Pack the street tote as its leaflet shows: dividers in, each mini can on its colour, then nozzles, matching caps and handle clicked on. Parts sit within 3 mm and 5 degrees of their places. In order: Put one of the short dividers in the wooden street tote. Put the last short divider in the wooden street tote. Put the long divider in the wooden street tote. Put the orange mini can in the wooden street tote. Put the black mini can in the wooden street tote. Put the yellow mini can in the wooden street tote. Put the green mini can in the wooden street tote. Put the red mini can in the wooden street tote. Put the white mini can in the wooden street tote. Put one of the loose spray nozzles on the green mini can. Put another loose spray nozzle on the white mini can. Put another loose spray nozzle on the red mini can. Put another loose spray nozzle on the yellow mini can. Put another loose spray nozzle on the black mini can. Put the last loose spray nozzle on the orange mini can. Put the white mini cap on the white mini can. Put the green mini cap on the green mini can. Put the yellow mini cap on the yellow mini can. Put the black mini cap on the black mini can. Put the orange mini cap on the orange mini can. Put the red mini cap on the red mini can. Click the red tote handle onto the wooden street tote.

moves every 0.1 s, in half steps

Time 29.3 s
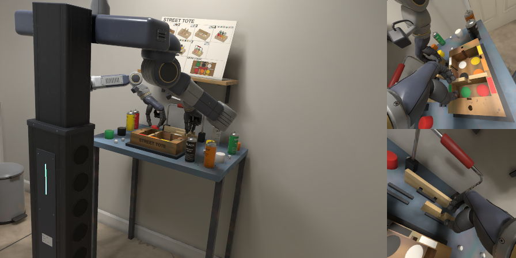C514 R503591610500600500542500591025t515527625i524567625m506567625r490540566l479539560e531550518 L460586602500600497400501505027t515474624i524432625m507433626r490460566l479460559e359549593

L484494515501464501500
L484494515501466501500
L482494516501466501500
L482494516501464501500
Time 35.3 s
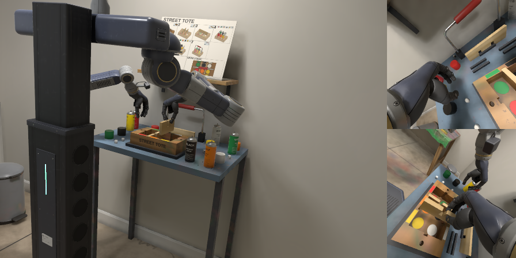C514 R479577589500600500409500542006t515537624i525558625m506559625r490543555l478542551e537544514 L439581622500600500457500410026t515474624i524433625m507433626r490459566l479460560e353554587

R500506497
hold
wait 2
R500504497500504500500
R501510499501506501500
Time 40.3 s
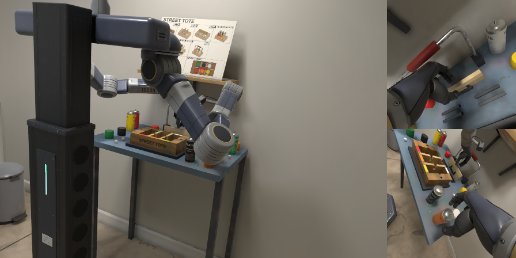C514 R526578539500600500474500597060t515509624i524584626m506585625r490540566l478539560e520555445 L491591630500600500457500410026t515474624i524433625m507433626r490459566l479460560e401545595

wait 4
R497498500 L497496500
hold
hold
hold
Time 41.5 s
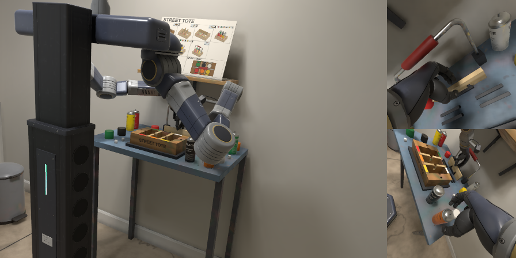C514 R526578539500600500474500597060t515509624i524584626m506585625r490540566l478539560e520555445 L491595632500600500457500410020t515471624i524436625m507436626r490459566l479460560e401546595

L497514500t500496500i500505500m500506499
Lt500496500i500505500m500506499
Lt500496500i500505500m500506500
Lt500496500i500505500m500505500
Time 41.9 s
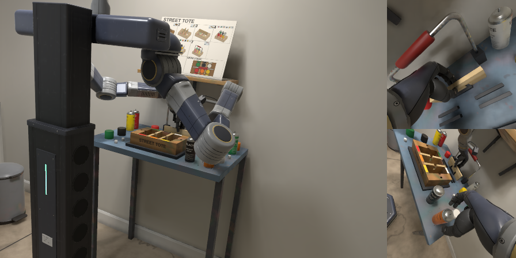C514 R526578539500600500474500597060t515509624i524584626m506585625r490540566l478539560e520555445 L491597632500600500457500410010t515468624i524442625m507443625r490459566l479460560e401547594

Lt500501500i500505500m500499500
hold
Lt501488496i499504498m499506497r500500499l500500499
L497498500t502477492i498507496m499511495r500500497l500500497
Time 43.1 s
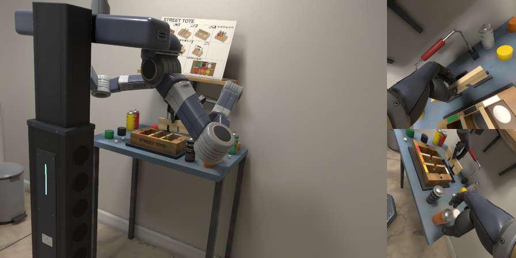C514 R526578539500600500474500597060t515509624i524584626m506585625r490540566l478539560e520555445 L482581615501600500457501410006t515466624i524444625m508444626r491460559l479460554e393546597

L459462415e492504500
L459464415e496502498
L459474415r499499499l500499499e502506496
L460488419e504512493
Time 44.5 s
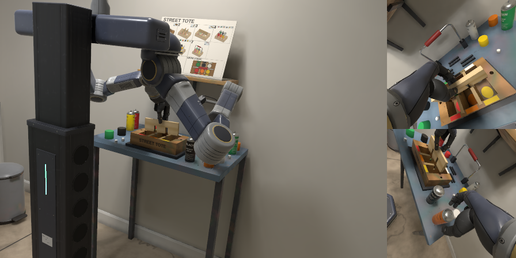C514 R526578539500600500474500597060t515509624i524584626m506585625r490540566l478539560e520555445 L470577588500600500457500410006t515466624i524445625m508444626r490456556l478458551e391551595

L501508501505496511500
L501508501503496509500
L499508501
L497510500
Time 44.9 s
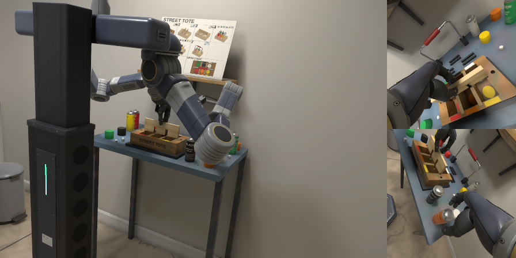C514 R526578539500600500474500597060t515509624i524584626m506585625r490540566l478539560e520555445 L471579588494600502459499409006t516466624i524445625m510445625r490456556l478458551e394550594

L496512498
L496516498
L496522498
L496522498
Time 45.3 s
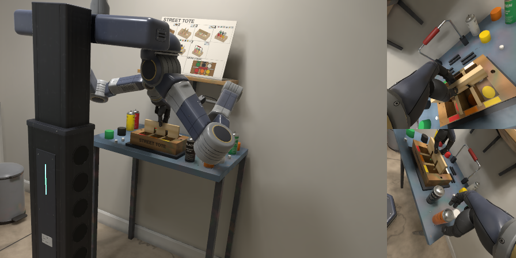C514 R526578539500600500474500597060t515509624i524584626m506585625r490540566l478539560e520555445 L470581589495600502459500409006t516466624i524445625m509445625r490456556l478458551e393552594

hold
hold
hold
hold
L496504498501502501500i498509496m496514492
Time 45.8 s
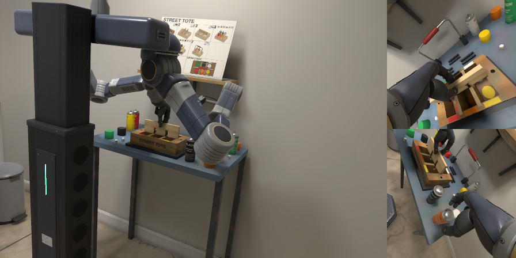C514 R526578539500600500474500597060t515509624i524584626m506585625r490540566l478539560e520555445 L470582589495600502459500409006t516466624i523445625m509446625r490456556l478458551e393552594

L496494498
L496484498500504500500
L496478498e500486508
L496484498
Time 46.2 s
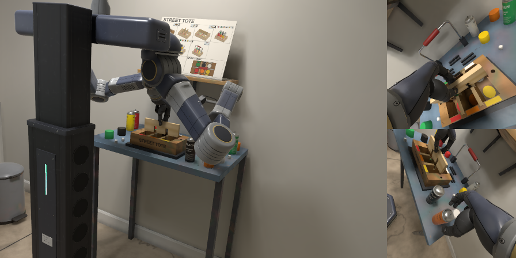C514 R526578539500600500474500597060t515509624i524584626m506585625r490540566l478539560e520555445 L470579589495600502457500410006t516467624i523445625m509446625r490456556l478458551e393550595

hold
hold
hold
hold
L497502500500504500500
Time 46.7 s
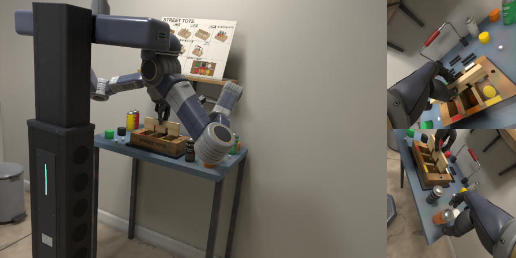C514 R526578539500600500474500597060t515509624i524584626m506585625r490540566l478539560e520555445 L470578589495600502457500410006t516466624i523445625m509446625r490456556l478458551e393550595

L497506500501506501500
L497508500
L499510499500502500500
L499512499
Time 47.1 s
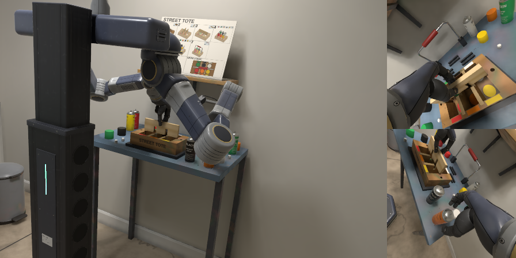C514 R526578539500600500474500597060t515509624i524584626m506585625r490540566l478539560e520555445 L470580589494600503454500411006t516466624i523445625m509446625r490456556l478458551e392550595

L497512500
L496516498i499508497m496515492
L496518498
L497512500m498514493
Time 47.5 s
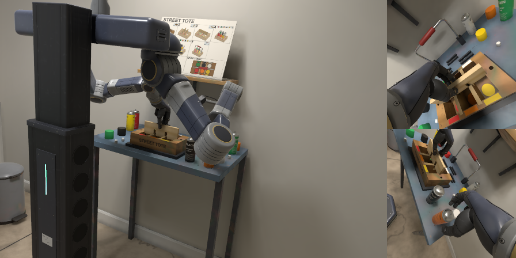C514 R526578539500600500474500597060t515509624i524584626m506585625r490540566l478539560e520555445 L470584589494600503454500411006t516466624i524445625m504446625r490456556l478458551e391552594

Lt502474489m503510495
hold
Lm499513493
hold
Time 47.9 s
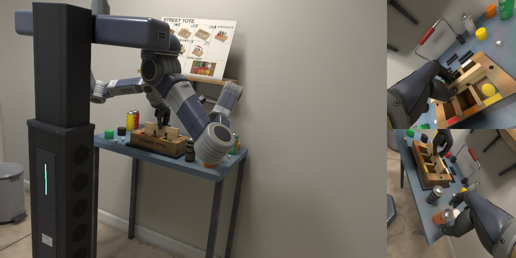C514 R526578539500600500474500597060t515509624i524584626m506585625r490540566l478539560e520555445 L470585589494600503454500411006t517465624i524444625m506445625r490456556l478458551e391552594

hold
R501510507 L497516497t500476490i498510496
R507522516t500505500i500496500m500496500 L497534497
R507528516i500495500m500495500 L499542499e490512493
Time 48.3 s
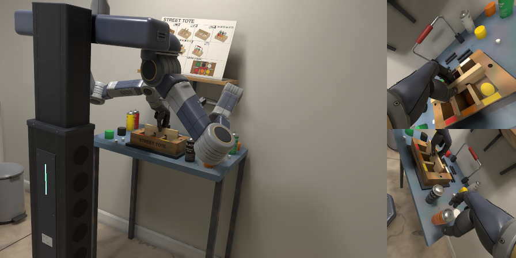C514 R527581541500600500474500597059t515510624i524583626m506584625r490540566l478539560e521556446 L470588589494600503454500411006t517466624i525444625m506445625r490456556l478458551e390554593

R505530511500500500500t500505500m500495500 L499542499503500500500t500481493i498507497m500511494e492510494
R500528506t500504500i500495500m500495500 L497534500t500493498i499502499m500504498
R499524501t500504500i500495500m500495500 L497524500500500500500t500501500i500499500m500499500
R499512499t500504500i500495500m500495500 Lt500502500i500498500m499498500
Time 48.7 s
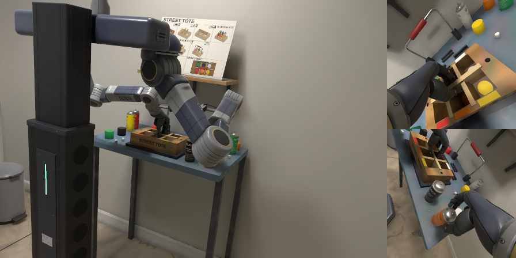C514 R528587543500600500474500597046t515516624i524576626m506577625r490540566l478539560e519559447 L470596589494600504454501411009t517467624i525443625m506444625r490456556l478458551e388556591

R497502497t500504500i500494500m500495500 Lt500502500i500496500m499496500
Rt500504500i500494500m500495500 Lt500503500i500495500m500496500
Rt500499500i500499500m500495500 Lt499509499i500490500m500489500r500502504l500501504
Rt500506499i500497499m500498499 L499496499t499507500i499492500r500501503l500501503
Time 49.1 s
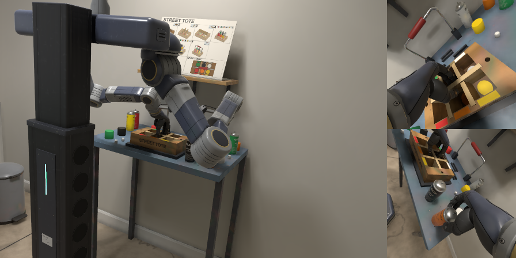C514 R528588543500600500474500597040t515517625i524572626m506572626r490540566l478539560e519559447 L470596589494600504454500411019t516472624i525437625m506438625r490457556l478459551e388556591

R497496500t501517497i499493498m500495498r500500498l501501498 L499488499t499503500r500502506l501502506
R492476497t502525495i499489498m500492497r500500497 L496470501m501498500r500501503l500500503
R480454494t502519496i499491498m500493497l501501497 L490454510500504500500t499503500i500496500m501496500l500500503
R451446486t502519496i499490498m500492497r500500497e510482490 L471454533499516499500t499512500i500488500m501488500r500500502l500500502e454476521
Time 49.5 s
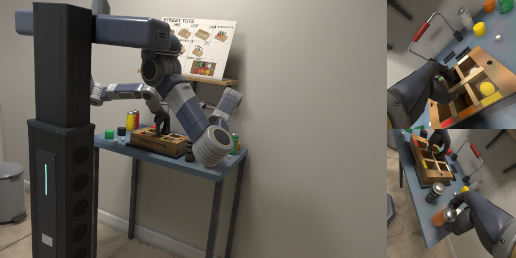C514 R526583542500600500474500597038t515520624i524572626m506572625r490540564l479540558e520558447 L470590590494600504453500412029t515475624i524431625m506431625r490459562l478460557e388555593

R421446480t502520495i498489497m500491497r500500497l500500498e500486486 L451462559497526497500t500515500i500484500m500485500e412474520
R406448481t502522494i498488497m500489497r500500497l500500498e499492490 L440468576497530497500t500512500i500488500m500488500r500500502e392478511
R403452487t502524494i498487497r500500497l500500498e510492505 L437470579497532497500r500500502l501500501e392478499
R408460507r500500497l500501498e537492534 L439472579497534497500e400476493
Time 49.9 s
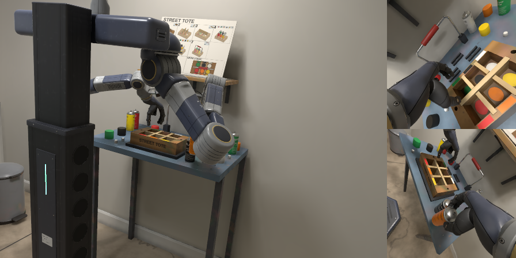C514 R510573539500600500474500597037t515520624i524572625m506572625r490540561l479540555e520555445 L460584603496600503437500422058t515490624i524416625m507417625r490459564l478460558e366549595

R410468530l500501498e563490573 L442474579497534497500r500500502e411474487
R418478555r500501498l500501498e577488611 L442476579497532497500r500501501l500501501e424474486
R428486573e573484640 L441474580497532497500r500501501
R434490581 L441474577497534497500
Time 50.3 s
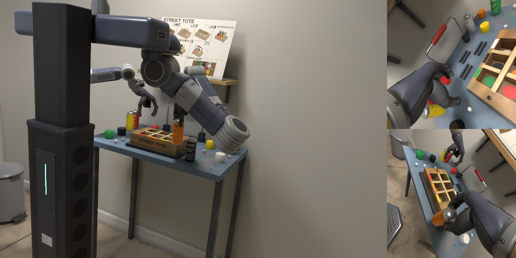C514 R490567550500600500474500597037t515520624i524572625m506572625r490541558l478541552e536552468 L445578623499600501418500443060t515491624i524416625m507416625r490460566l479461560e349543592

R434492584t503524494r499501499l500501498 L445478570499532499500
R432492583 L462500547499522499500
R434492581 L478520523499512499500
R438492580r500501499e486476623 L490518507
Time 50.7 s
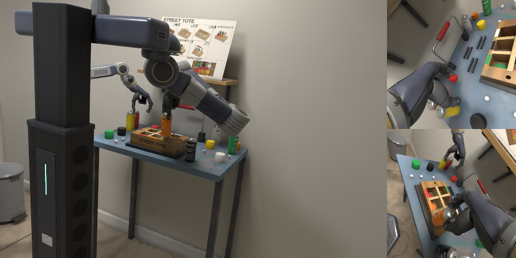C514 R476566569500600499474501597037t515520624i524572625m506572625r490541557l478542551e539548501 L437577634500600499409500457060t515491624i524416625m507416625r490460566l478461560e345542590

R442496573e478478603
R459512550e478496559
R478526526e485510519
R494520508
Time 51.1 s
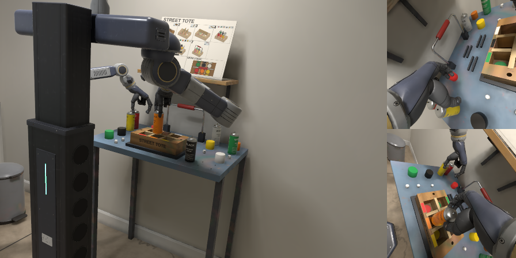C514 R466568581500600499474501597037t515520624i524572625m506572625r490542556l478542550e535546516 L436578635500600499409500458060t515491624i524416625m507416625r490460566l478461560e344542590

hold
R502500496
hold
hold
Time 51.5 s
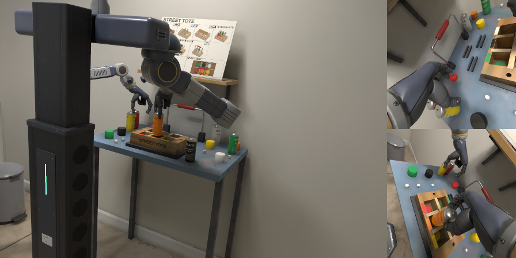C514 R467569581500600500474500597037t515520624i524572625m506572625r490542556l478542550e535547515 L436578634500600500409500458060t515491624i524416625m507416625r490460566l478461560e345542590

hold
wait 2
L503498497
R502498496
hold
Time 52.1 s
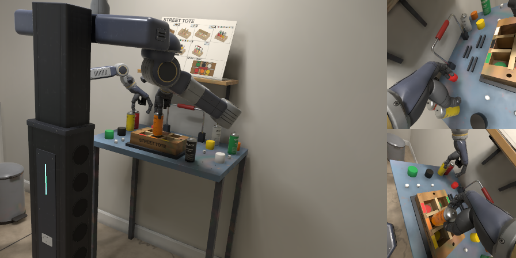C514 R467569581500600500474500597037t515520624i524572625m506572625r490542556l478542550e535547515 L437578634500600499409500458060t515491624i524416625m507416625r490460566l478461560e345542590

hold
hold
R501500499499500501500
R504506499
R503520497500500503500
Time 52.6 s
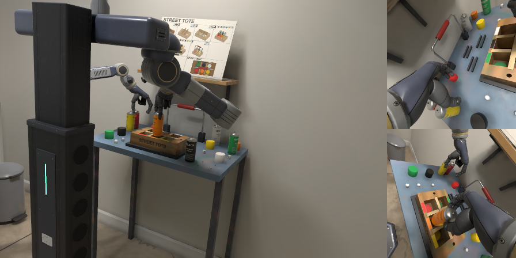C514 R467570581500600499474501597037t515520624i524572625m506572625r490542556l478542550e535547514 L437578634500600500409500458060t515491624i524416625m507416625r490460566l478461560e345542590

R501538499
R500554497
R500562497
R500550497e494520479
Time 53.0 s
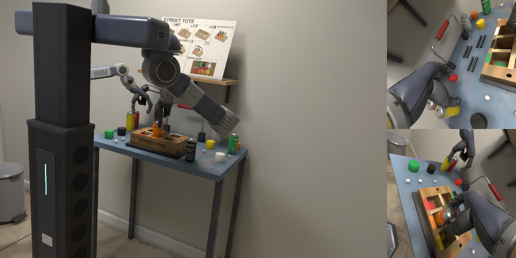C514 R467581581498600499474500597037t515520624i524572625m506572625r490542556l478542550e533554508 L437578634500600499409500458060t515491624i524416625m507416625r490460566l478461560e345542590

R500532497t501519496i499490498m500492498r500501500
R500516497t500506499i500497499m500497499
R500506497t500499500i500501500m500501500r500499500
Rt500498500i500502500m500502500r500499500
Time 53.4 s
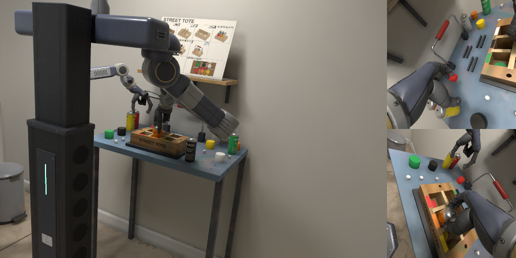C514 R467586581499600499474500597039t515519624i524573625m506573625r490542556l478542550e532556506 L437578634500600500409500458060t515491624i524416625m507416625r490460566l478461560e345542590

Rt500497500i500503500m500503500 L500500497
Rt500496500i500504500m500504500
Rt500493500i499508500m500508500r500500503l500498503
R499494499t500495500r500499503l500499503
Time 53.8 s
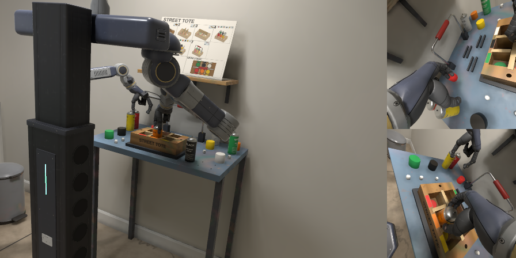C514 R467586581499600499474500597049t515514624i524578625m507578625r490542557l478541551e532556506 L437578634500600499409500458060t515491624i524416625m507416625r490460566l478461560e345543590

R499486499r500499507l501498506
R502466496i500501500l501499503
R509450492t500498500i500502500m500502500l501498503
R533452474r500500502l501499503
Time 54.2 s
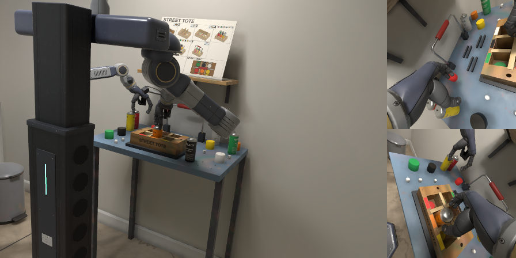C514 R468580580499600499474500597057t515511624i524583625m507583625r490541563l479539556e534553508 L437578634500600499409500458060t515491624i524416625m507416625r490460566l478461560e345543590

R561466454r500500502l500500502e530482436
R578488440r500500502l500500502e526492399
R584506432e511502374
R584506429501500499500l500500501e497500365
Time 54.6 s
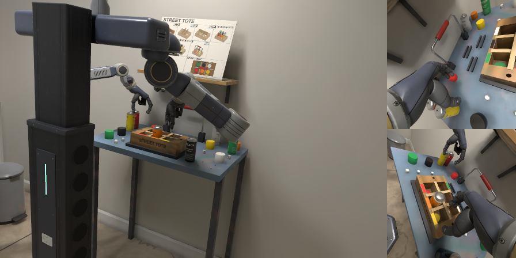C514 R484576568498600500474500597059t515510624i524584625m507584625r490540566l479539559e538552487 L437578634500600499409500458060t515491624i524416625m507416625r490460566l478461560e345543590

R583498431500500497500
R580492430
R574492433
R555504451
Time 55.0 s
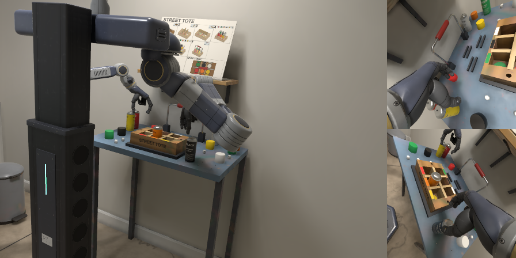C514 R501575553499600500474500597059t515509624i523584625m507584625r490540566l478539559e534550460 L437578634500600500409500458060t515491624i524416625m507416625r490460566l478461560e345543590

R531520471
R513518488
hold
hold
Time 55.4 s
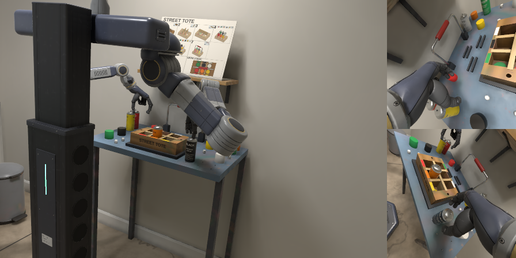C514 R506578550499600500474500597060t515509624i523584625m507584625r490540566l478539559e530551453 L437578634500600499409500458060t515491624i524416625m507416625r490460566l478461560e345543590

hold
hold
R503510506
R507522516501500499500t500504500i500496500m500496500
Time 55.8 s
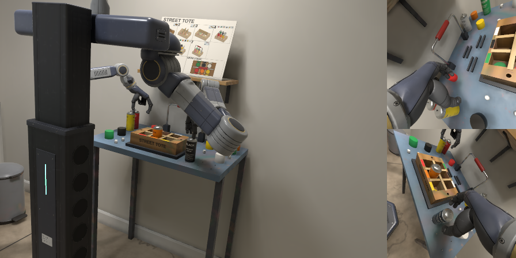C514 R506579550500600500474500597060t515509624i523584625m507584625r490540566l478539559e530552454 L437578634500600500409500458060t515491624i524416625m507416625r490460566l478461560e345543590

R507530516t500505500i500495500m500495500
R505532511t500505500i500495500m500495500
R503528506t500504500i500495500m500495500e496506501
R500524500t500504500i500495500m500495500
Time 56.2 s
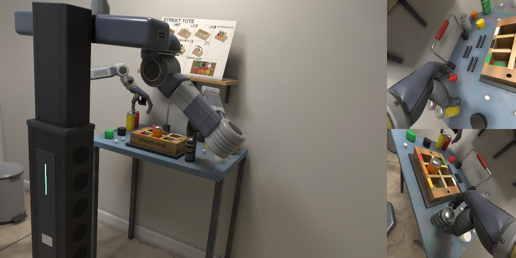C514 R508586554500600500474500597049t515515624i523578625m507578625r490540566l478539559e529554455 L437578634500600500409500458060t515491624i524416625m507416625r490460566l478461560e345543590

R497514497t500504500i500495500m500495500
Rt500504500i500495500m500495500
R499498499t500504500i500495500m500495500
Rt500501500i500499500m499500500
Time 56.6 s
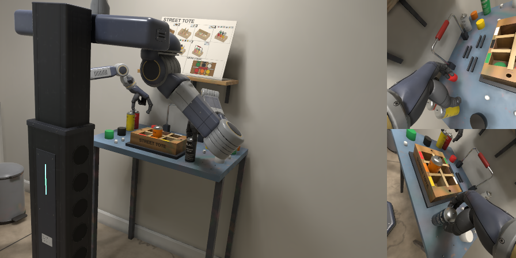C514 R507588554500600500474500597040t515517625i524573626m506573625r490540566l478539559e528554454 L437578634500600500409500458060t515491624i524416625m507416625r490460566l478461560e345543590

Rt500511498i500496499m500497499r500500499l500501499
R500494497t501521495i499492498m500492497r500500497l501500497
R499472499t502526493i499488497m500488496l501501497
R496446501t502524494r500500497
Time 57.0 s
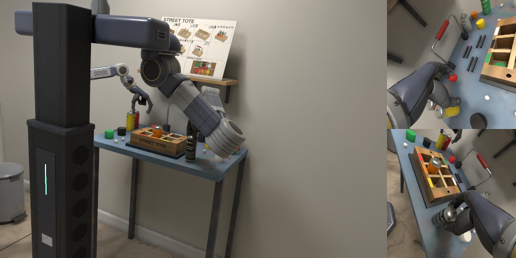C514 R507584554500600500474500597037t515521624i524573625m506573625r490540563l479539557e529554455 L437578634500600500409500458060t515491624i524416625m507416625r490460566l478461560e345543590

R487424515t502525494i498486497m499486496r500500497l501501498
R476412530l500500498
R460426551m500487496r500500497l500500498e560454600
R447450569e550458618
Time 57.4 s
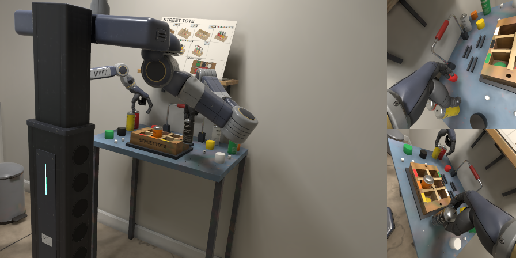C514 R501568562500600500474500597037t515520624i524572625m506572625r490540560l479540554e540546469 L437578634500600500409500458060t515491624i524416625m507416625r490460566l478461560e345543590

R438476580t503526493r500501497l500501498e530472628
R435494583e512484623
R434504584e496488622
R434506584r499501498l500501498e485490616
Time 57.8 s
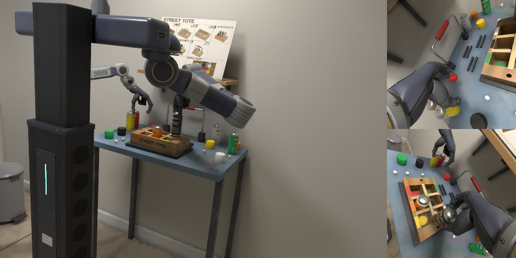C514 R487567581500600500474500597037t515520624i524572625m506572625r490541558l479541552e543541497 L437578634500600500409500458060t515491624i524416625m507416625r490460566l478461560e345543590

R430500577e475486611
R431492567e470486599
R449504545e474494566
R470520523e482508531
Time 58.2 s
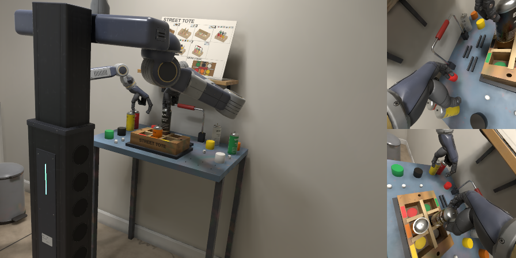C514 R475567594500600500474501597037t515520624i524572625m506572625r490542556l478542551e538538518 L437578634500600499409500458060t515491624i524416625m507416625r490460566l478461560e345542590

R489516505e493508510
R497504497
hold
R500498497
